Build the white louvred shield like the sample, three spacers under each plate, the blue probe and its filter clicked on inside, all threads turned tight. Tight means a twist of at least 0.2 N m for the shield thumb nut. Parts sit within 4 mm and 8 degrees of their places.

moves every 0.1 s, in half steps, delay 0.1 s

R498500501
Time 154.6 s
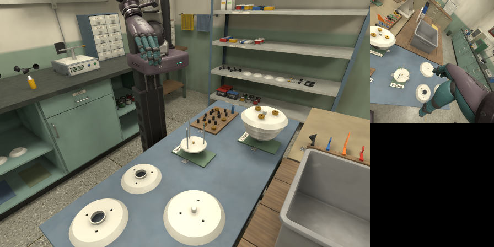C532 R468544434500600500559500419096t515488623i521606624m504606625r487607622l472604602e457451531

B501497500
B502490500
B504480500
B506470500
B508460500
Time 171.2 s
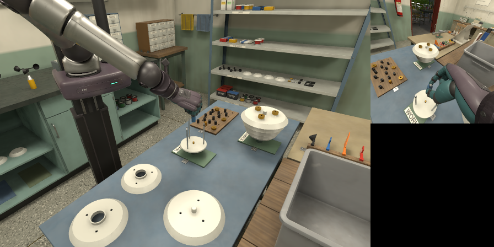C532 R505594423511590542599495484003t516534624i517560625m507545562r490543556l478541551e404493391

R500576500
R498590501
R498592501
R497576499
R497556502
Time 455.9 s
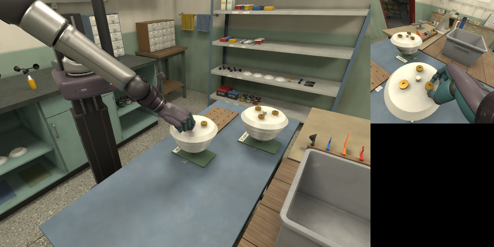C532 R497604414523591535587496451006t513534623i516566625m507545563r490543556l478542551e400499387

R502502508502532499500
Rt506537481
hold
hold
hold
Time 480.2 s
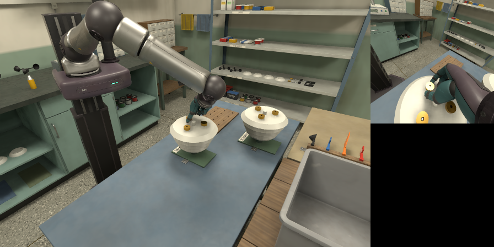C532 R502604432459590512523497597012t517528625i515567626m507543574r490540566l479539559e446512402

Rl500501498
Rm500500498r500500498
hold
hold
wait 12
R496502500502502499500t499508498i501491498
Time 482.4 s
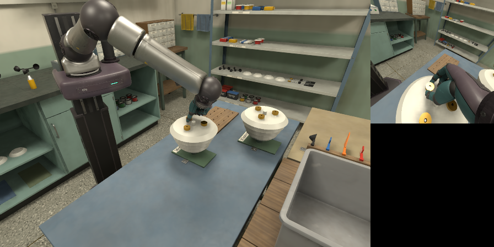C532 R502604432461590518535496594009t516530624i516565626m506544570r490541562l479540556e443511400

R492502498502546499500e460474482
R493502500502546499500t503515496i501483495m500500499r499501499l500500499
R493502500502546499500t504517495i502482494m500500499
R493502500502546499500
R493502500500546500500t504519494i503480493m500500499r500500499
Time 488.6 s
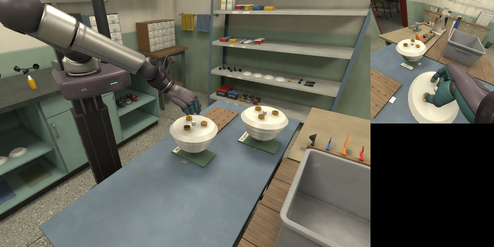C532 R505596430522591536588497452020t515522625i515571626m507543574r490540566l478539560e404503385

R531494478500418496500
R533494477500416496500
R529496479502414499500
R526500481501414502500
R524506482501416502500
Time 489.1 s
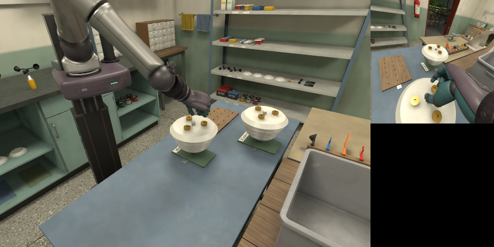C532 R511595425499591542599495511020t515522625i515571626m507543574r490540566l478539560e423485403

R523508484501420502500
R520510486500430500500
R515512489500444500500
R508512493500464500500
R502510496500480500500
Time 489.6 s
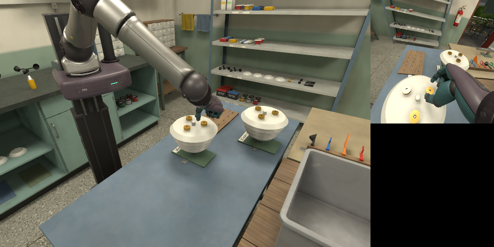C532 R516598421477591536579496561020t515522625i515571626m507543574r490540566l478539560e441499404

hold
R498502501
hold
hold
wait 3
R496510500
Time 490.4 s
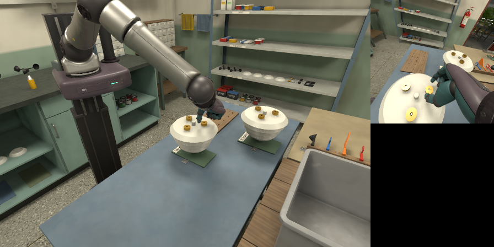C532 R516599421476590535577496564020t515522625i515571626m507543574r490540566l478539560e442501404

R496520500
R496530500
R497530499
R497522502
hold
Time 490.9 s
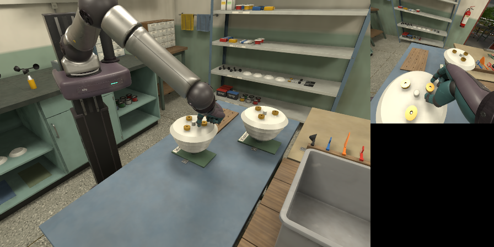C532 R516604421476590535577496564020t515522625i515571626m507543574r490540566l478539560e443504403

R497504502
Rt500506500i500493500
hold
Ri500493500
Rt499506499i500498499
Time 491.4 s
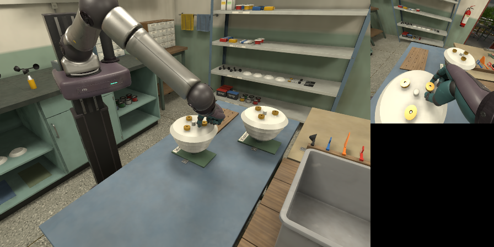C532 R516604421476591535577496564014t516526625i515567626m507543574r490540566l478539560e443505403

Rt498506499
hold
R495502503500500500500t499506498i501491498
Rt499506498m500500498r500500499l501501499
R497502502500502500500r500501498l501501498
R494502501500514500500t499507498m500500498
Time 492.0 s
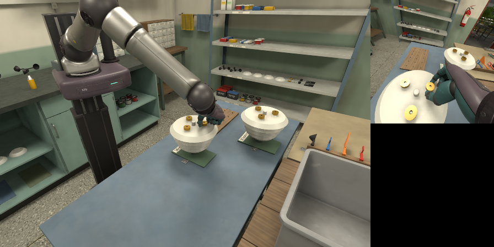C532 R516604421475591535577497564011t517528624i515566625m507543573r490540565l479539559e444505403

R493502500500528500500
R491500501500540500500m500500499r500500499l500500499
R491502501502544499500
R491502501502544499500
R493502500502544499500t502507499i502490498m500500499r500500499
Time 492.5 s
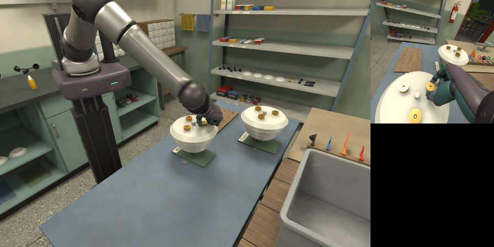C532 R516604421482591538588497548010t514530623i515566625m507543572r490541563l479540557e439500402

R493502500500546500500t502508499i502488497l500500499
R494502501499546498500
R492502502499546498500t502510498i501487496m500500499r500500499
R492502502500546500500t503512497i501486496m500500498
R492502502500546500500t504513496i502485495l501500499
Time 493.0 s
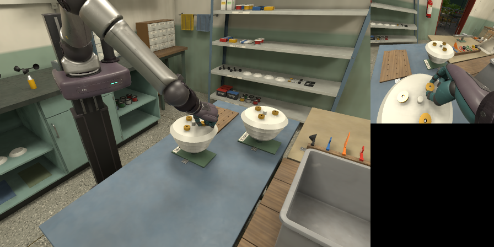C532 R516604421496591542598496518009t513530624i516565626m507543571r490540562l478540556e432495400

R491502505502546499500
R491502505502546499500t505515496i503483495r500501499
R492502507502546499500t505516496i502482494
R492504507500546500500t506517495i502481493m500500499r500501499l500501499
R492504507500544500500
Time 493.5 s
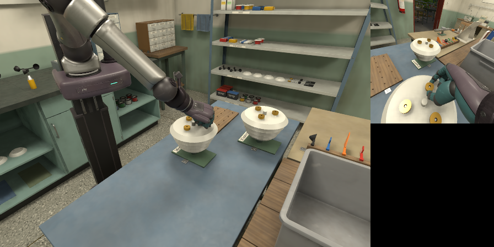C532 R515604421510590541599496485008t512531623i516565626m507543569r490541561l479540556e423495396

R492504507500544500500t507518494i503479492r500500499e432590433
R493502508500544500500t508519494i504478492m499500499
R493502508500546500500
R495502507502546499500t508520493i504476491m500501499r500500499l500500499
R496502509501546497500t508521493i503474490e484584472
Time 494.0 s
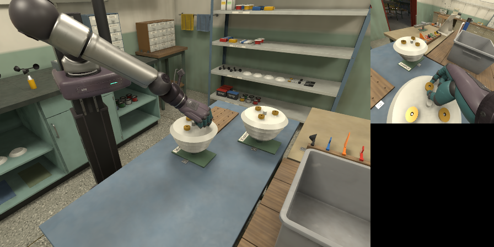C532 R515604421521591536589497455007t512532623i516565625m506544568r490541560l479541555e411509384

R496502509501546497500t508522492i504473489m500500499r500501499e499572482
R498502508499546498500t509524491m500500499e512560489
R498500508500546500500t509525490i505472488r500501499l500500499
R500500512499546498500t508525490i499470486
R502500511499546498500t510526490i500468485m500500499
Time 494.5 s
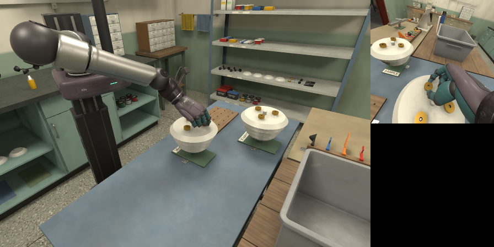C532 R514605421532591527570497428006t513533623i521565626m507544566r490542559l478541554e410522381

R501500509499546498500e545532506
R501502509501546497500t514528488r499500499
R503502514501544497500t513530487i506471486
R503502514502544499500
R508500514500544500500t507530486i506469484m500501499r500500499l501501499
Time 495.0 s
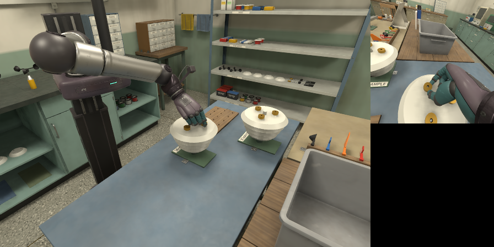C532 R513604421539591515543496410004t512533622i515561625m507544565r490542558l478541553e418527382

R512500514499544498500
R513498515499544498500e567524528
R510496522501544497500t509516492i506472484m500500499r500501499l500500499e562526527
R507496524502542499500i506472484e562528531
R507496524502540499500t508515492i506471483e557530532
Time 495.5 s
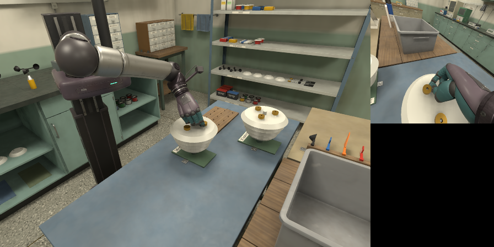C532 R514605420542591501511496401000t511553615i517554622m507545564r490543557l479541552e430531386

R506496522502528499500i506469482r500500499e541518523
Rt509515492i507469482e524512514
Ri507468481
Rt509515491i507467480m500500499
Rt509516491
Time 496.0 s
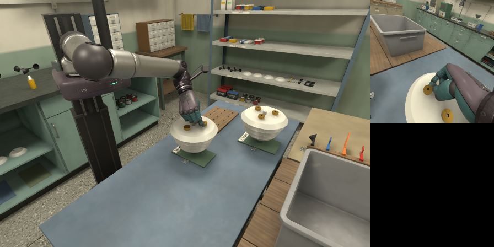C532 R514605420541591492491496401000t510555615i517554623m507545564r490543556l478541551e436535390

Ri507466480
Rt509513493i506469482m500499500
R506498519t508497502i503485493m500498503r500500503l501499503
R506496519t505476508i499506500m500498508r500497505l501498507
Rt504468508i498516501m500498509r500498508l500499505
R508494518t505463509i496517501l500499503
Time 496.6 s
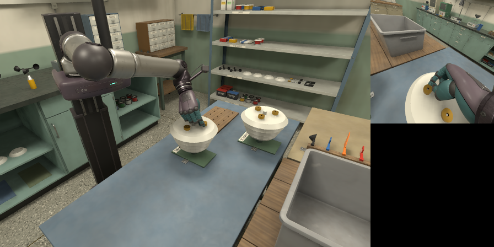C532 R513605420541591492491496401000t510555615i518558624m507544568r490541560l479540556e436535390

Rt506457510i498511501m500499504r500500504l500500502
R507488521t508453509i499502500m500500502r500500502
R507480524t510448508l500500502
R509470527t513444507r500500501
R511464531t513447506l501500501
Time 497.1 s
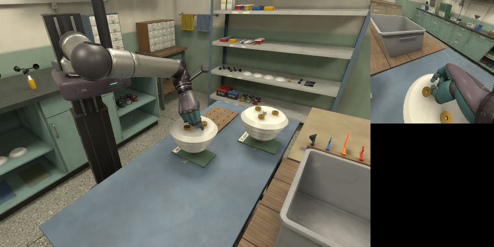C532 R513604418541591492490495401000t509544618i515571625m507543574r490540566l478539559e435533389

R512466530t517451503
Rt508495500
Rt496520501
Rt493524501
Rt495517499
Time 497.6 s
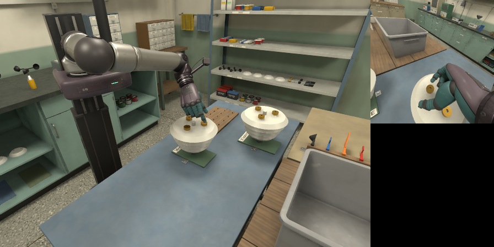C532 R515599423542591494492497400036t521506625i515571625m507543574r490540566l479539560e437532391

Rt497508499
hold
hold
R497492499500496500500
R497486499500492500500
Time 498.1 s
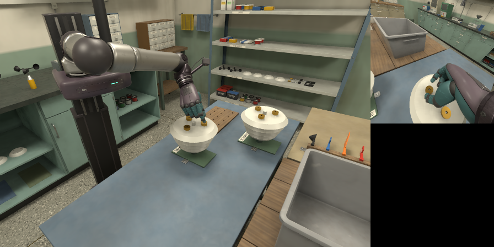C532 R515599423542591494492497400020t515522624i515571625m507543574r490540566l479539560e437531390

R497480499500482500500
R496480498499474498500
R496484498499464498500e451480475
R496488498500458500500e447486475
R496494498500454500500
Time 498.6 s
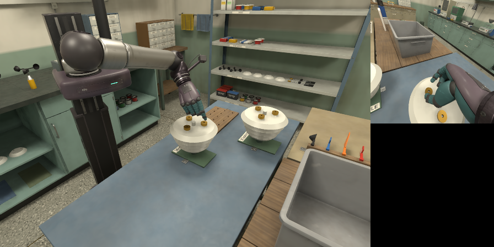C532 R515596422542591500509496400020t515522624i515571625m507543574r490540566l479539560e432528388

R498494497500452500500
R496498498499452498500
R497500495499452498500
R498502497500454500500e437496479
R497502495500454500500
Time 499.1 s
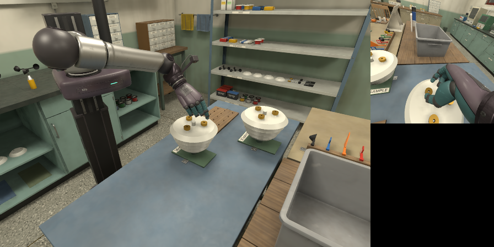C532 R515596422540591515542496409020t515522624i515571625m507543574r490540566l479539560e419525383

R498504497500454500500
R498506497500454500500
R499506498502460499500
R499508498502466499500
R497510499502478499500
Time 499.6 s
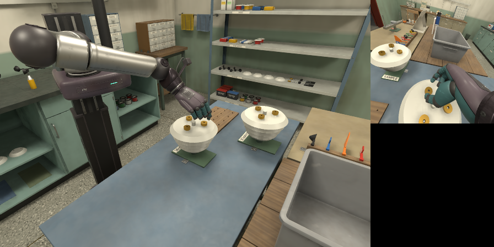C532 R515597422533591527569497428020t515522624i515571625m507543574r490540566l479539560e408523380

R497510499500486500500
R498508501
R498504501
hold
hold
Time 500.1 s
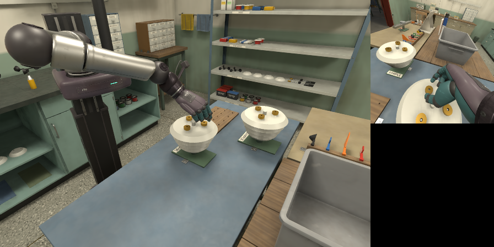C532 R515599422530591529575497434020t515522624i515571625m507543574r490540566l479539560e406522380

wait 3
R498510501e501520497
R497522502
R497532502
R497532502499500498500
R498522501
hold
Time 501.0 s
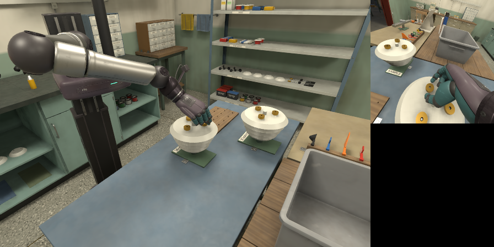C532 R515603422530591530575497434020t515522624i515571625m507543574r490540566l479539560e406527379

R498502501
Rt500503500i500495500
hold
Rt500504500i500495500
Rt499504500i500500499
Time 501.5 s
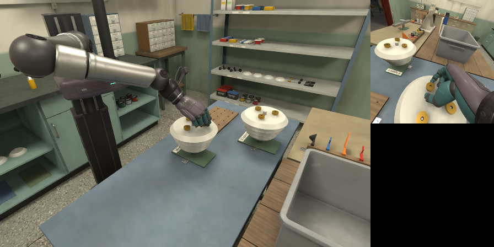C532 R515604422531591529575496434017t516524624i515568626m507543574r490540566l479539560e406528379

Rt499504500i500500499
Rt499504500
Rt499505500i500501500
Rt499505500
Rt499505500i500501501
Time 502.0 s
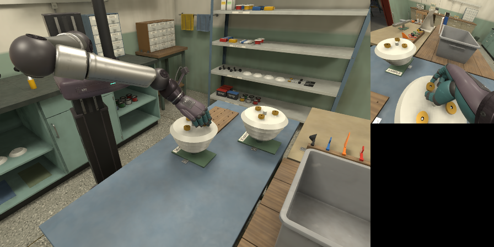C532 R515604422531591530575496434012t516529625i515569625m507543574r490540566l479539560e407528379

Rt499505500
Rt499505498i500496499
Rt499507497i501493498m500500499r500500498l500500499
Rt499508497i501491498m500500498l500500498
Rt500509498m500500497r500500497
Rt500510498i501491499l500500498
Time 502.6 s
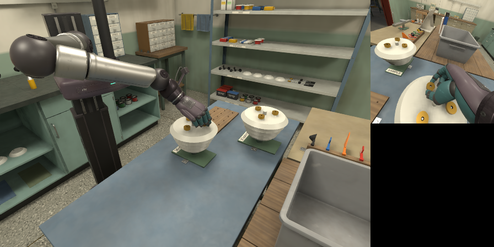C532 R515605422531591529575496434009t517531624i515567625m507543572r490540564l479539558e407528379

Rt500512497i501490498m500500498
R498500501500502500500i501489497r500501498
R498500501500516500500t500514496i502488497m500500499l500500499
R497500502500530500500t500515495i502487496m500500499
R497500502500540500500e530534504
R497500502499544498500t501517495i501485496m500500499r500500499l501501499
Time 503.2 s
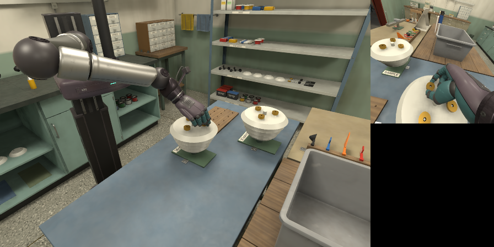C532 R515605422533591526568497427008t516532624i516567625m507544570r490541562l478539556e408530379

R498500504499546498500t502518494i501484495
R497500502499548498500t504519494i502482494m500500499
R497502502500548500500
R497502502500548500500t507521493i503480493m500500499r500500499l500500499e561528518
R498502504500548500500
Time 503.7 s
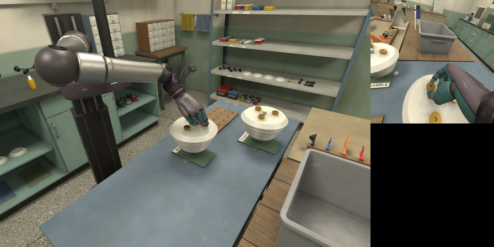C532 R514604422540590515541497409007t512533624i516567625m507544568r490541561l479540555e417535381

R500502504500548500500t508523492i503479493m500500499
R500502504500548500500
R500502504497546499500t510525491i503477492m500501499r500501499
R502502503497534499500
Rt512526490i503475491m500500499l500500499
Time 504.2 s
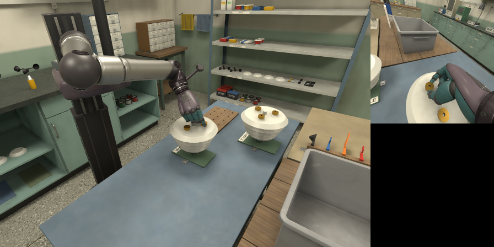C532 R514604423543591501509497400006t511534623i517566625m507544567r490542560l479540554e428540386

Rt513527489i503473489
hold
Rt514529488i504471488m500500499r499500499l500501499
Rt512530487i505473489
Rt506516495i502486496
R509500499t499500500i500501500m500500501r501500501l500499501
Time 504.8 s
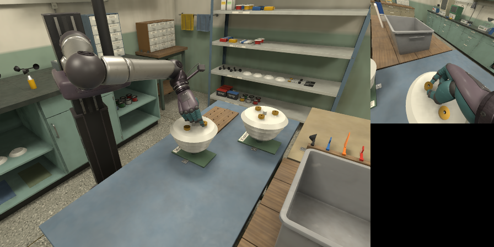C532 R513604423542591498504496400005t513534624i515565625m507544565r490542558l478541553e431540387

Rt500498500i500503500
R506498499t500496500i500504500
Rt503491500i500505500m500500502r500500502l501500501
R503498501t505490501i500505500m500499505r500498503l500500502e499504498
R499492503t505491501i500500501m499500506r499499504l500500503e500504500
